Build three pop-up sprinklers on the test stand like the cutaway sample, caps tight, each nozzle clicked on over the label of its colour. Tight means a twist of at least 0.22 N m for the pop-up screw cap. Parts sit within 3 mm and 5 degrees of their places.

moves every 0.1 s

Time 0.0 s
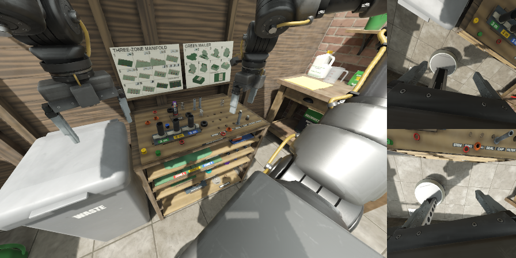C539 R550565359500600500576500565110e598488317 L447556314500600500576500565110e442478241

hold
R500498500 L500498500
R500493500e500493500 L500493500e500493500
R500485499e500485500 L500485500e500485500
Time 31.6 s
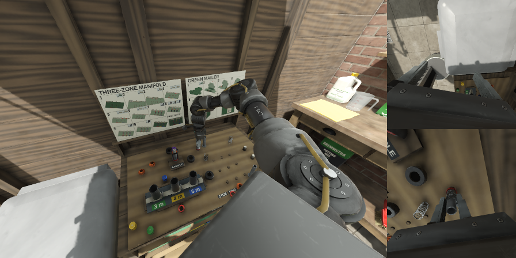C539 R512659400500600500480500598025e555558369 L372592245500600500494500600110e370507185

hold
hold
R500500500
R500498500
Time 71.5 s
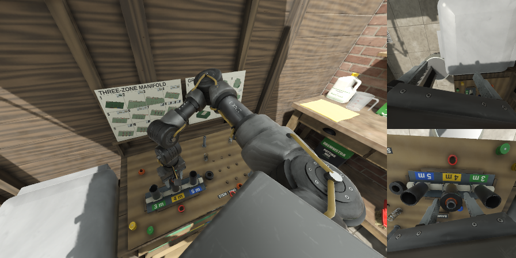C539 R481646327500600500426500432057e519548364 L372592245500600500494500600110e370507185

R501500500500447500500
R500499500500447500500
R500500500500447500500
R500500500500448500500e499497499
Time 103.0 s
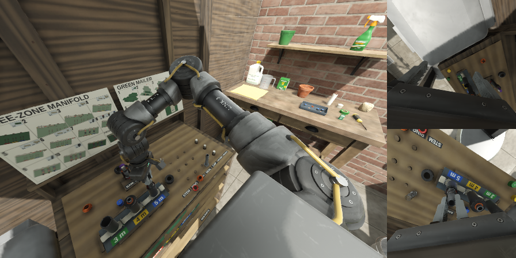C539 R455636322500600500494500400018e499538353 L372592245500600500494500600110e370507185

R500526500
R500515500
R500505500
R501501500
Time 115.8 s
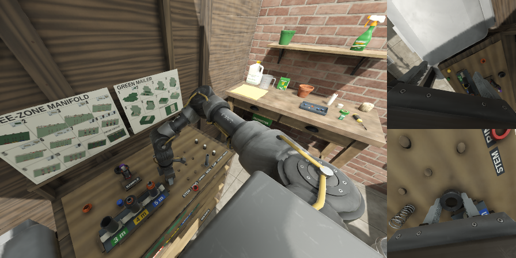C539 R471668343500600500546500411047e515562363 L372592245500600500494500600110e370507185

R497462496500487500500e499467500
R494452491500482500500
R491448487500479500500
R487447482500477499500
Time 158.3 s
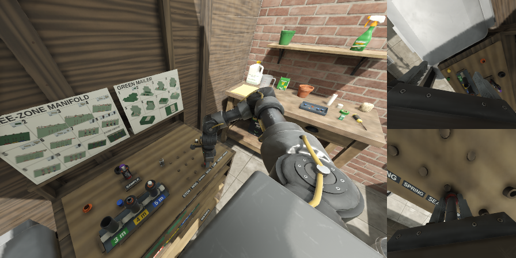C539 R524670368500600500490500599029e573565366 L372592245500600500494500600110e370507185

hold
hold
hold
R500500500500500500510
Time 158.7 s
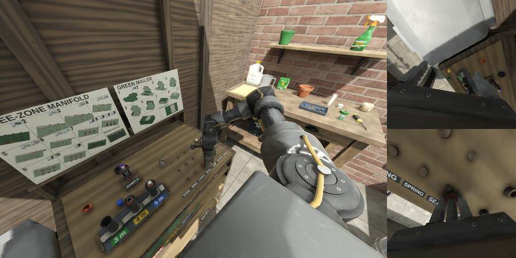C539 R524670368500600500489500599029e573564366 L372592245500600500494500600110e370507185

R501500500500500500509
hold
hold
R499498500
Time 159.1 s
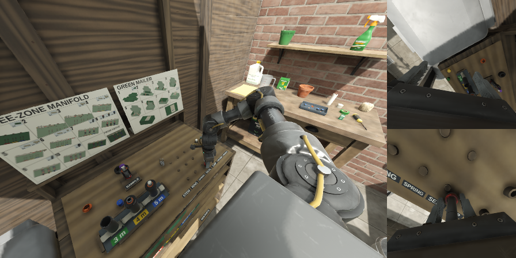C539 R524670368500600500489500599038e573564366 L372592245500600500494500600110e370507185

R500492500
R500483500
R500471500
R500461500
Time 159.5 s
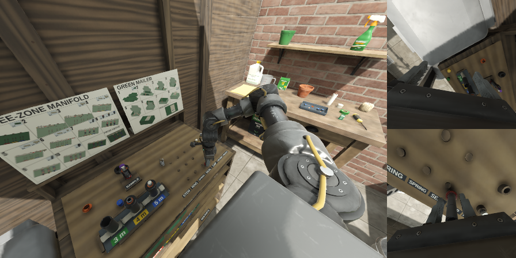C539 R524663368500600500489500599038e575561366 L372592245500600500494500600110e370507185

R500457500
R501459501500500500493
R506470508
R513483518
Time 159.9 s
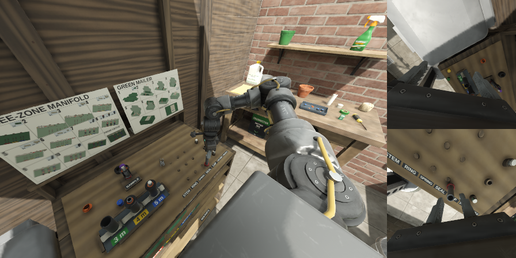C539 R525646370499600500489500599035e580553364 L372592245500600500494500600110e370507185

R519495528e513496495
R523502534e512498495
R523513534
R521522530
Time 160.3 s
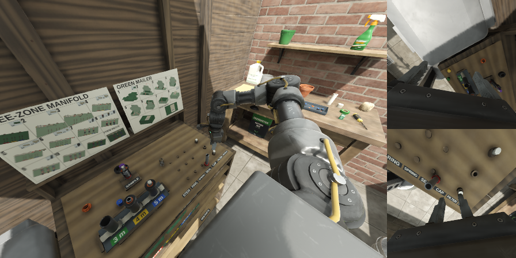C539 R533646383499600500489500599031e585552362 L372591245500600500494500600110e370507185

R515524521
R508521512
R503512505
R501504501
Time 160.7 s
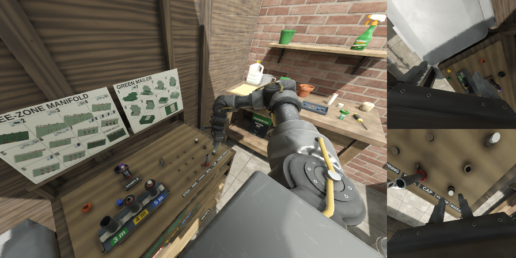C539 R538654389500600500489500599031e584556362 L372591245500600500494500600110e370507185

hold
hold
hold
hold
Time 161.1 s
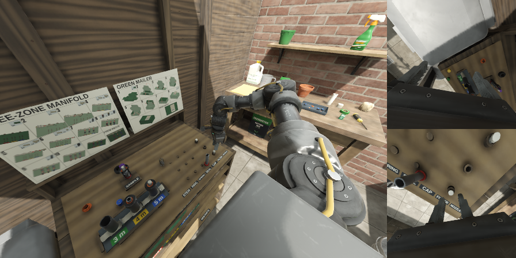C539 R538654389500600500489500599031e585556363 L372591245500600500494500600110e370507185

R499510499
R498520498
R499523498
R499520499500499500500
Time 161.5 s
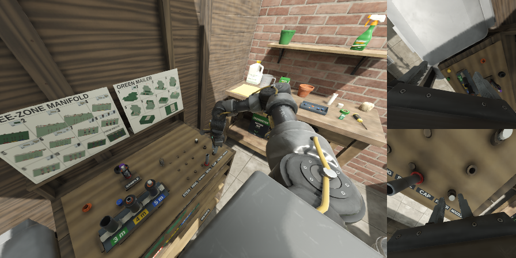C539 R538662388500600500489500599031e583559363 L372591245500600500494500600110e370507185

R500513500
R500505500500500500500
hold
hold
R500500500500500500481
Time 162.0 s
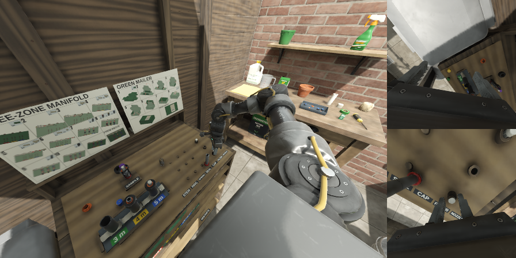C539 R537665388500600500489500599031e582561364 L372591245500600500494500600110e370507185

hold
hold
hold
hold
hold
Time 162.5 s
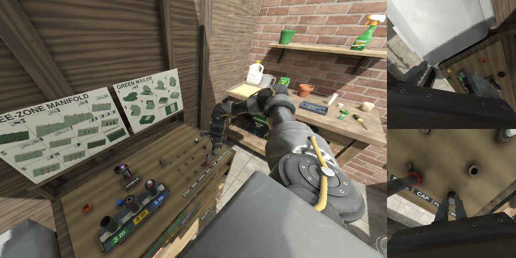C539 R537665388500600500489500599015e582561364 L372591245500600500494500600110e370507185

R500498500500500500497
R500488500
R499476499e505485498
R496466496500499500500
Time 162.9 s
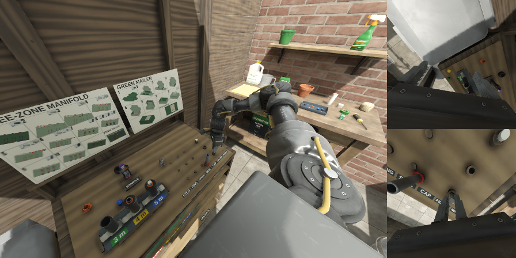C539 R537659388500600500489500599015e583559363 L372592245500600500494500600110e370507185

R491460491
R482459484500498499500
R474460478500498499500
R468467473499498500500
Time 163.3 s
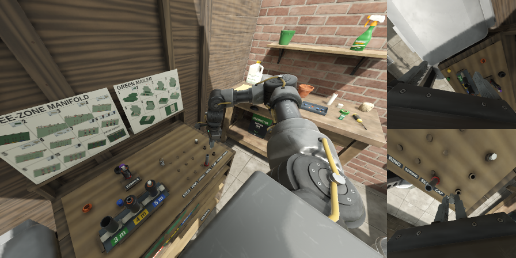C539 R528642381500600501486499599015e583552363 L372592245500600500494500600110e370507185

R464472470499498500500e476480506
R462479468499498500500e468477507
R461483466500498500500e465481507
R460487465500498500500e460485506
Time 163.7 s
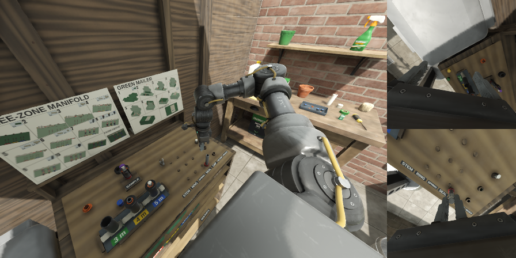C539 R512633367500600501483499599015e571544366 L372592245500600500494500600110e370507185

R459490465499498500500
R459492465
R459493465499499500500e451486500
R459494465500498500500e449482497
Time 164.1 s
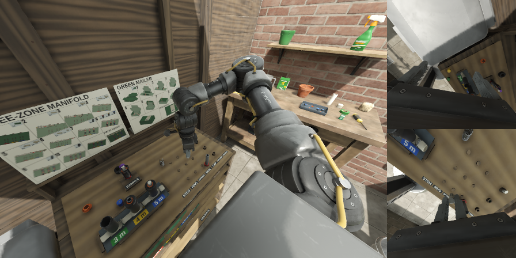C539 R494629352501600500481500598015e550538367 L372592245500600500494500600110e370507185

R459494465e448486494
R459495465500499501500e449490491
R459496465499498500500
R459496465
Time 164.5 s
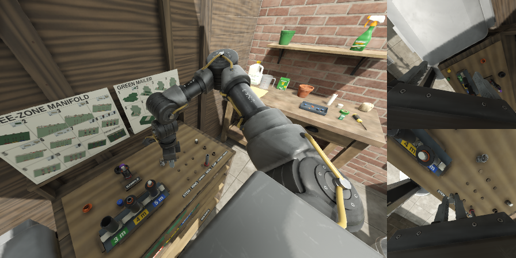C539 R476628337501600500479500598015e528533364 L372592245500600500494500600110e370507185

R459496465500499501500
R459496465500498501500
R459496465
R459497465500498500500e454497474
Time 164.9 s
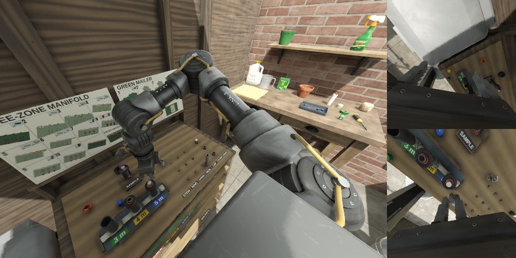C539 R459626322500600500477500597015e507533356 L372592245500600500494500600110e370507185

R459498466e456497471
R459499466500498500500e458499470
R462500467500498501500
R471503474500497501500
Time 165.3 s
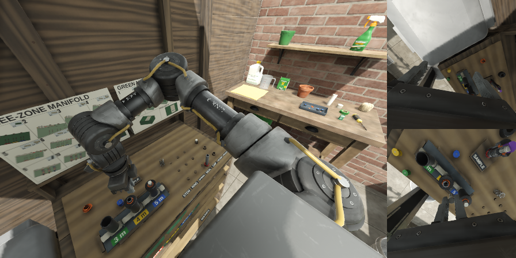C539 R442626308500600500474500597015e488532343 L373592245500600500494500600110e370507185

R481506483
R491505492
R498502499500499501500
hold
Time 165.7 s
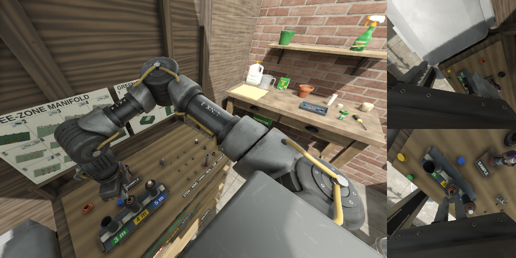C539 R438628305500600500472500596015e483534339 L372592245500600500494500600110e370507185

R501500501500500500500
hold
hold
hold
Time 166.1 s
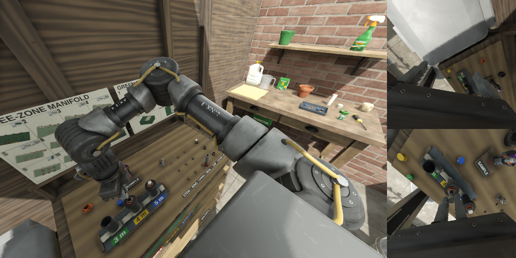C539 R438628305500600500472500596015e483534339 L373592245500600500494500600110e370507185

hold
hold
R501508500
R501517499
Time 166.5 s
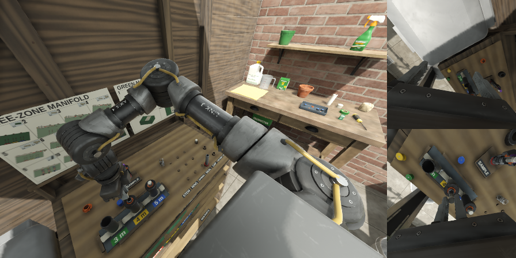C539 R438630305500600500472500596015e483535339 L372592245500600500494500600110e370507185

R501518499
R501515500
R501515501
R501515500
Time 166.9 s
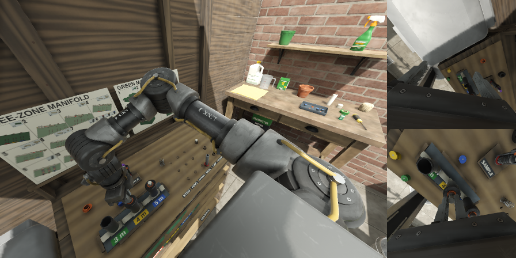C539 R439637305500600500472500596015e482541340 L372592245500600500494500600110e370507185

R500510500
R500505500
hold
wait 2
R500499500500500500511
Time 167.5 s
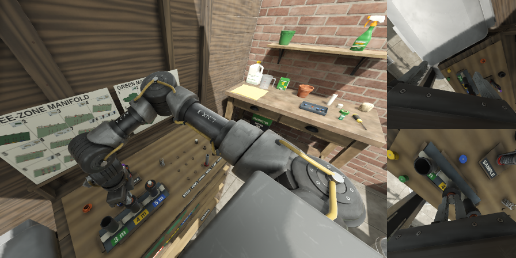C539 R439639305500600500472500596015e481543340 L372592245500600500494500600110e370507185

hold
hold
hold
R500496500
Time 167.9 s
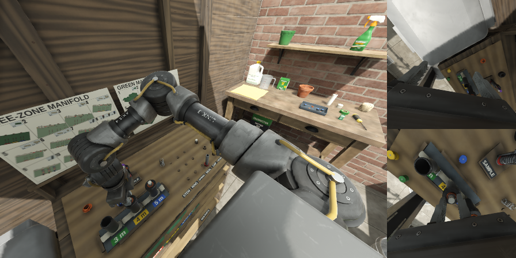C539 R439639305500600500472500596026e481543340 L372592245500600500494500600110e370507185

R501490500e501489498
R503486506500500500515
R505486518
R508490533
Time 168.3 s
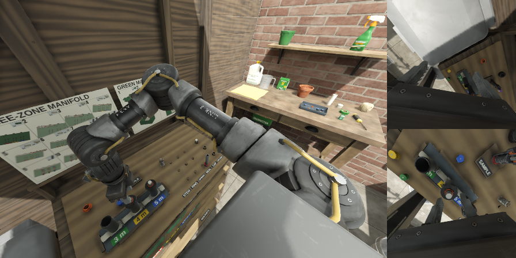C539 R440634309500600500472500596041e484538341 L373592246500600500494500600110e370507186

R512494546
R515498554
R515502556
R515506554e528502520
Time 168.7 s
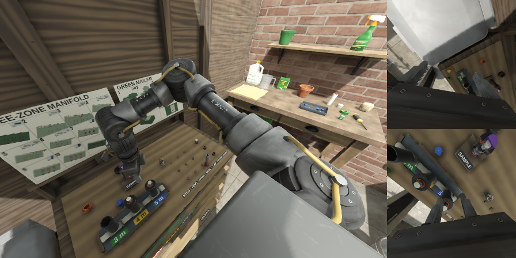C539 R445633329500600500472500596041e496537351 L372592245500600500494500600110e370507185

R515511553e525504517
R513515552e522508515
R513520553e518513513
R513523550e513515510
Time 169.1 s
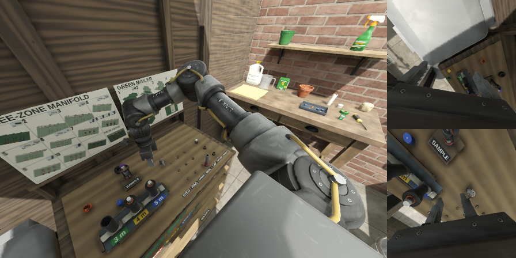C539 R451639352500600500472500596041e506541358 L372592245500600500494500600110e370507185

R513527547
R510527537
R506525523
R503518511
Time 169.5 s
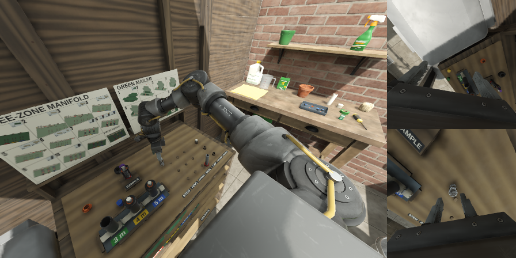C539 R456650368500600499472501596041e508549360 L372592245500600500494500600110e370507185

R501508503
hold
hold
R500499500
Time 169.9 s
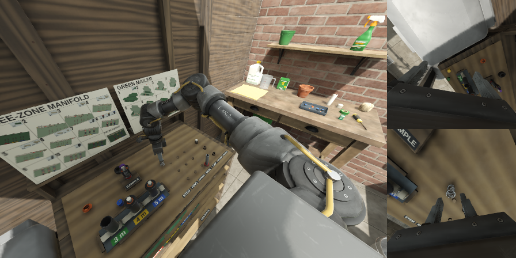C539 R456652369500600500472500596041e508551360 L372592245500600500494500600110e370507185

hold
hold
hold
R499510499
R499521498
